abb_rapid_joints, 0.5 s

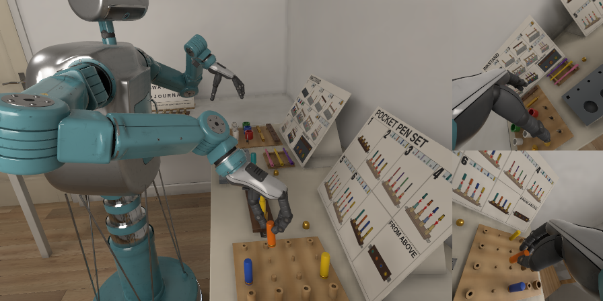R joints 111 84 -120 123 -141 65 -95, 467 -433 118, 7 -4 -100, 87 -49 8, 10, tips 15 34 124, 24 57 125, 6 59 125. L joints 51 48 -23 143 52 -115 56, 409 238 225, 0 0 -100, -100 0 0, 96, tips 15 12 123, 21 -106 124, 4 -106 125. Torso joints 288. Base. Camera 388 -909 492, 0 92 -40, 100 -3 -7
T_ROB_R: MoveAbsJ [111.2,83.8,-119.5,122.8,-141.1,65.2,-95.3], vmax, fine, tool0;
T_ROB_R: g_MoveTo 9.6;
T_ROB_R: Set_thumb [14.9,33.7,124.4];
T_ROB_R: Set_index [23.7,57.4,125.2];
T_ROB_R: Set_middle [5.8,59.3,125.3];
T_ROB_L: MoveAbsJ [50.8,47.8,-23.3,143.5,51.9,-114.7,55.9], vmax, fine, tool0;
T_ROB_L: g_MoveTo 96.0;
T_ROB_L: Set_thumb [15.2,12.0,123.1];
T_ROB_L: Set_index [21.2,-105.7,124.2];
T_ROB_L: Set_middle [4.1,-106.2,125.3];
Set_torso [287.8];
Set_base [0.0,0.0,0.0];

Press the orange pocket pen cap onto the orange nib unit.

T_ROB_R: MoveAbsJ [114.9,69.0,-112.7,132.0,-132.2,84.0,-82.6], vmax, fine, tool0;
T_ROB_R: g_MoveTo 0.0;
T_ROB_R: Set_thumb [16.0,44.2,121.2];
T_ROB_R: Set_index [22.7,52.9,124.3];
T_ROB_R: Set_middle [5.8,53.6,123.3];
T_ROB_L: MoveAbsJ [51.0,47.8,-23.2,143.5,52.1,-114.8,55.9], vmax, fine, tool0;
Set_torso [287.0];
Set_base [0.0,-0.1,0.0];
